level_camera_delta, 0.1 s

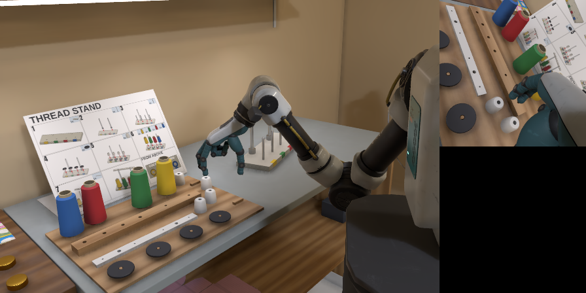R -10 397 927, 0 100 -1, -99 0 11, 74, tips 15 3 124, 23 91 125, 6 94 125, -10 40 66, -21 39 60. Base. Camera 523, -2 34 94, 100 5 0

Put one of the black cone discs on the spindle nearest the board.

R495526482500500500496t500503500i500499500m500497500r500500500l500500499 B500500500
